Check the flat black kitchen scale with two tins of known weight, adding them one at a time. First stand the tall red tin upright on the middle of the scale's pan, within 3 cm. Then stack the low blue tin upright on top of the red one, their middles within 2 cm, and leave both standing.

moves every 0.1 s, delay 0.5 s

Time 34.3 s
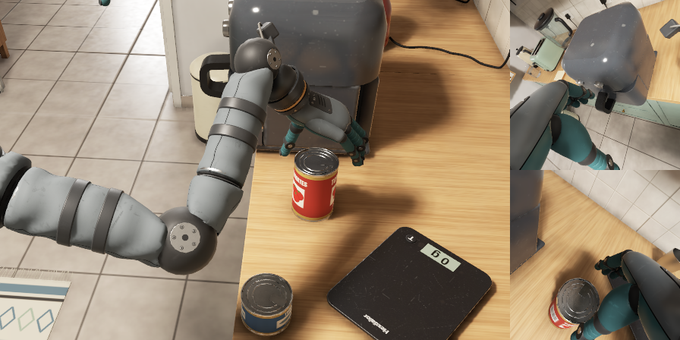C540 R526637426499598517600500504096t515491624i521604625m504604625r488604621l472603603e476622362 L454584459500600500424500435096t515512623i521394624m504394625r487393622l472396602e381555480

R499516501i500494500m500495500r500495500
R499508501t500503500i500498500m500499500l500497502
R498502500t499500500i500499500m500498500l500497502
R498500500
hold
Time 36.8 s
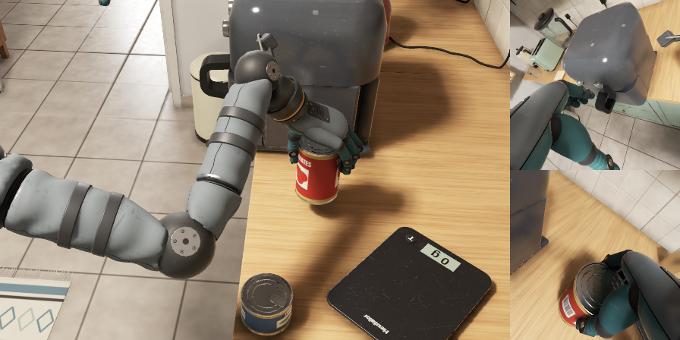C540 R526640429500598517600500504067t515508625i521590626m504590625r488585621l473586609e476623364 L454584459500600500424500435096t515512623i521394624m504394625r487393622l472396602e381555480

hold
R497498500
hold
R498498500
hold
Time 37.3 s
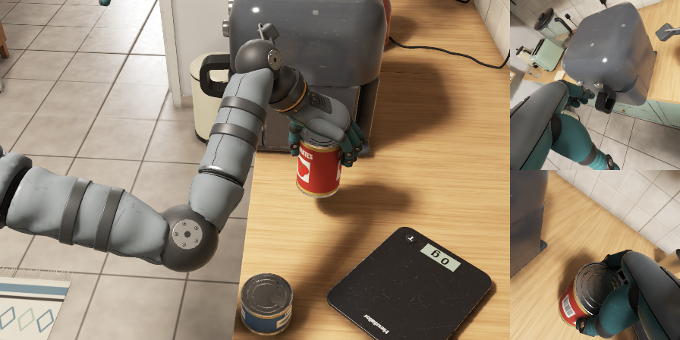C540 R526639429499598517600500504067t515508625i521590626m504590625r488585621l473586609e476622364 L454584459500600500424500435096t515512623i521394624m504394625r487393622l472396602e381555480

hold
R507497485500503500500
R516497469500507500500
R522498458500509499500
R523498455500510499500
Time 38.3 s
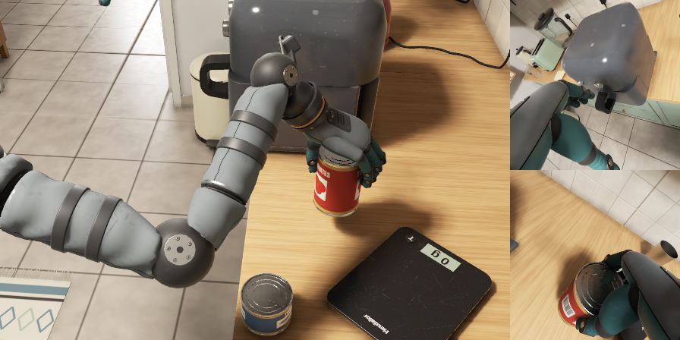C540 R535639412502598517600499491067t515508625i521590626m504590625r488585621l473586609e475621355 L454584459500600500424500435096t515512623i521394624m504394625r487393622l472396602e381555480

R521501459499510499500
R515507471500508499500
R507513484500506499500
R501516494
R499514499500501500500e498503499
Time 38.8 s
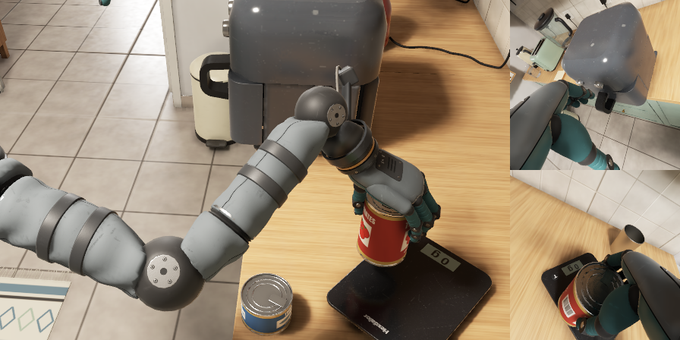C540 R550639386505599516596500471067t515508625i521590626m504590625r488585621l473586609e474618347 L454584459500600500424500435096t515512623i521394624m504394625r487393622l472396602e381555480

R498510500t501527496m501492499
R498507500t500521498i499486500m501494500
R497504500t500507500i500495500m500498500
Rt501500500i500501500m500501500r500501500
Rt501499500i500501500m500501500r500502500l500502500
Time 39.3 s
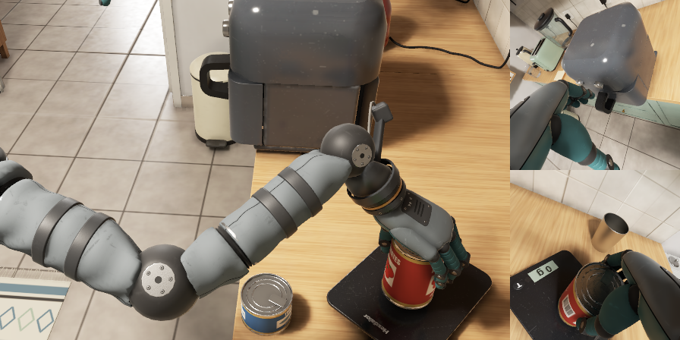C540 R555647378507598516593500462067t515508625i521590626m504590625r488585621l473586609e473619344 L454584459500600500424500435096t515512623i521394624m504394625r487393622l472396602e381555481

R498500500t500498500i500501500m500502500r500503500
Rt500498500i500502500m500502500r500503500l500503500
Rt500493500i500505500m500505500r500507500l500506499
Rt500487500i500511499m500510500r500511500l500512495
Rt500490500i500508500m500501500r500506500l500506498
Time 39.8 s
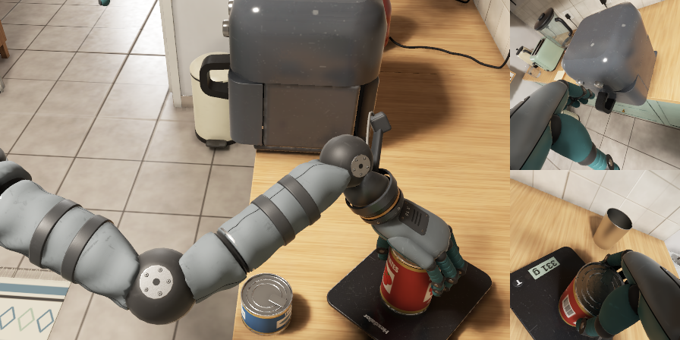C540 R555649378507598516593500462071t515506625i521592625m504591625r488586621l472588609e472619344 L454584459500600500424500435096t515512623i521394624m504394625r487393622l472396602e381555480

Rt500496499i500503500m500503500r500506500l500505498
R498498500t500495499i499503500m500507500r500509500l500506497
R497492499t500494498r500509500
R496483498t500495499i499502499
R495470495r500502500
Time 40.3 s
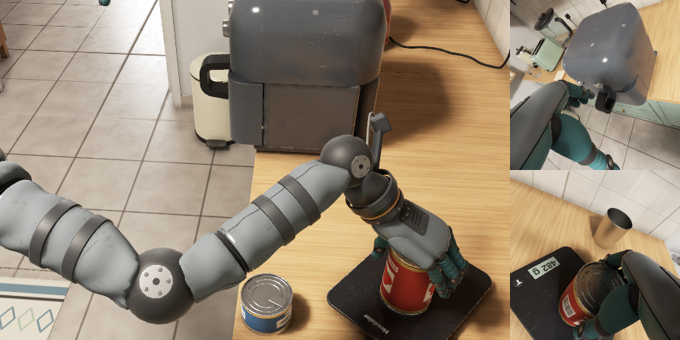C540 R555649378507598516593500462093t515494625i522603625m504599625r488597622l472598605e472619344 L454584459500600500424500435096t515512623i521394624m504394625r487393622l472396602e381555480

R494459493i500501500
R480468492i501502499
R460488492500501500500
R450506492
R448517493500501500500e471472453
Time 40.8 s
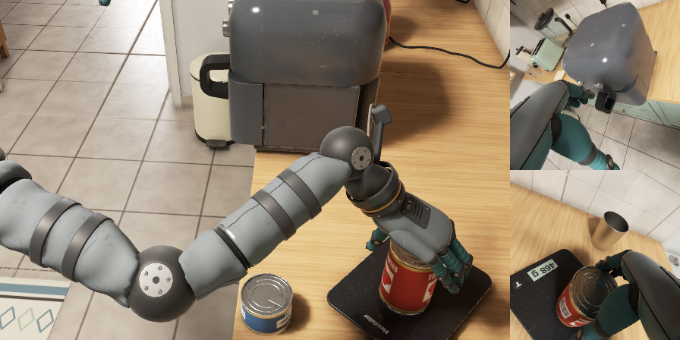C540 R554642376507598516593500462096t515488623i520604625m504606625r487606622l472604602e473617344 L454584459500600500424500435096t515512623i521394624m504394625r487393622l472396602e381555480

R449521496
R450522497500500501500
R450522497
R449522496501501502500i500498501
R454520495t500502501i500497502r500497500l500499501
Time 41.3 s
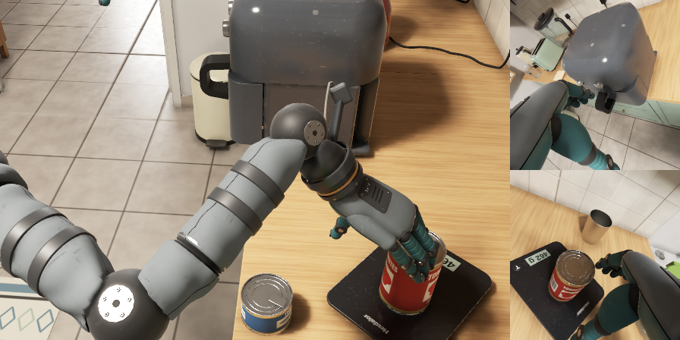C540 R532639372509598515592498461096t515488623i521606624m504606625r487607622l472604602e463608326 L454584459500600500424500435096t515512623i521394624m504394625r487393622l472396602e381555480

R462517496t500507502i500494502m500498500
R475510497t500502501i500498501m500499500
R489504499t500506501i500498500m500497500
Rt500498500i500505499m500499500
hold
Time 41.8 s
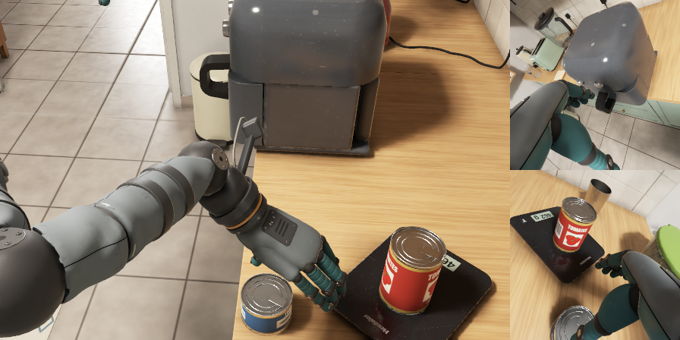C540 R509649370508598516592499460096t515488623i521604625m504606625r487606622l472604603e449581317 L454584459500600500424500435096t515512623i521394624m504394625r487393622l472396602e381555480

hold
R499506501
R501515503
R502522504500501500500
R501524504t500502500l500501499
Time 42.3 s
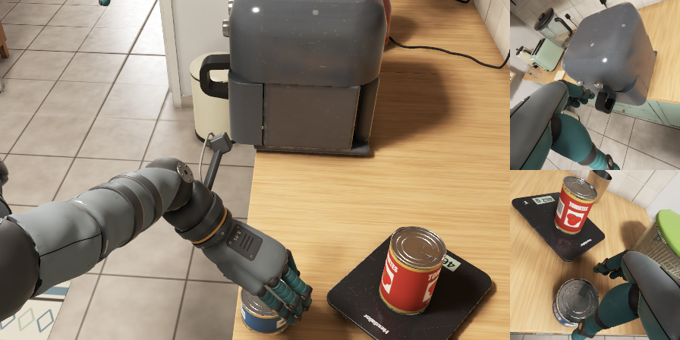C540 R503652370507598516592500460095t515492624i521600626m504603625r488604622l472603603e447579317 L454584459500600500424500435096t515512623i521394624m504394625r487393622l472396602e382555480

R500522503t500506501i500498500m500495500r500495500l500498501
R499517502i500498500
R499510500i500499499m500495500r500496500
R499503500r500498500
R498500500t500504501i500505499r500498500l500496502
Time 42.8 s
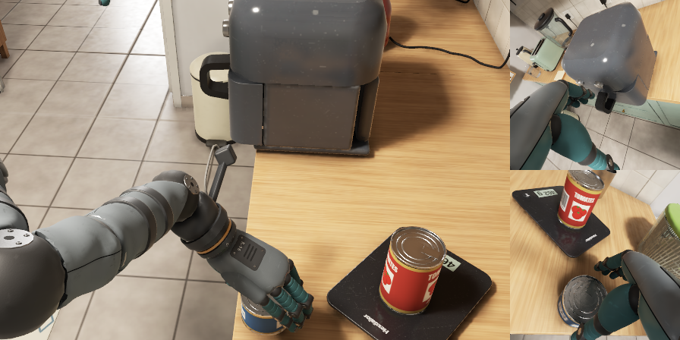C540 R504661371507599516591500459096t515491624i521601626m504604625r488604622l472603603e452586318 L454584459500600500424500435096t515512623i521394624m504394625r487393622l472396602e382555480

Rt500512502i500502500m500498500
Rt500519502i500497501m500496500
R499500500
Rt501511500i500492502m500497500r500498500l500499501
Rm500498500
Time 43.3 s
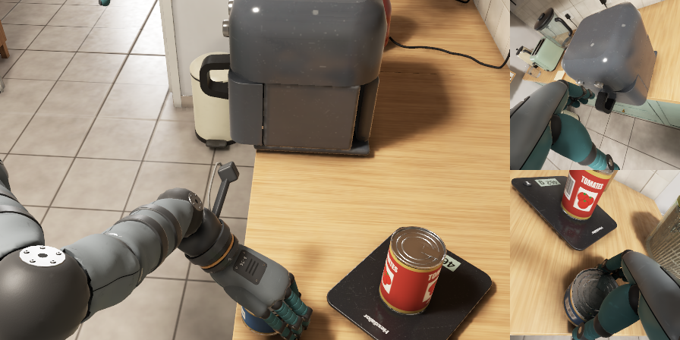C540 R504666372507598516591500459085t515496625i521596627m504598625r488598622l472600605e454589318 L454584459500600500424500435096t515512623i521394624m504394625r487393622l472396602e381555480

Ri499490502r500498500l500498501
Rt501511500m500499500
Rt501512500i499492501m500499500r500499500
hold
hold
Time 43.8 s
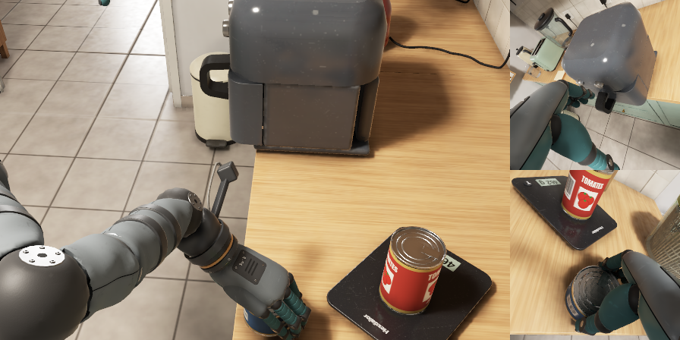C540 R504666372507598516591500459075t515505626i521597627m504593625r488595622l472596607e454589318 L454584459500600500424500435096t515512623i521394624m504394625r487393622l472396602e382555480

R498497500t501514500i500495501
R498491500
R499480500500500500500
R499470500
R499469500
R499474500
